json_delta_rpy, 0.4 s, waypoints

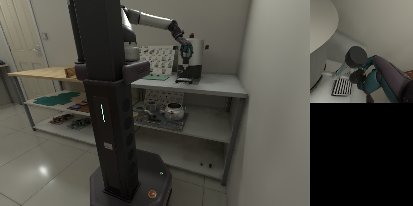R 494 -229 967, 1 0 -100, -31 -95 0, 31, tips 9 24 123, 25 70 125, 6 71 125, -10 40 62, -21 39 56. Base. Camera -598 -419 1044, 86 35 -37, 37 -93 -2

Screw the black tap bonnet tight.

{"arm": {"position": {"x": -1.5, "y": -0.3, "z": 0.5}, "rotation": {"roll": 0.1, "pitch": 0.4, "yaw": -24.2}, "grip": 0.17, "thumb": {"thumb_x": 12.5, "thumb_y": 20.7, "thumb_z": -4.9}, "index": {"index_x": -1.9, "index_y": -10.3, "index_z": -2.4}, "middle": {"middle_x": -0.1, "middle_y": -10.9, "middle_z": -3.2}, "ring": {"ring_x": 0.0, "ring_y": 0.5, "ring_z": -4.0}, "little": {"little_x": 0.0, "little_y": 0.5, "little_z": -3.0}}, "base": {"forward": 0.1, "left": -0.1, "turn_left": 0.0}}
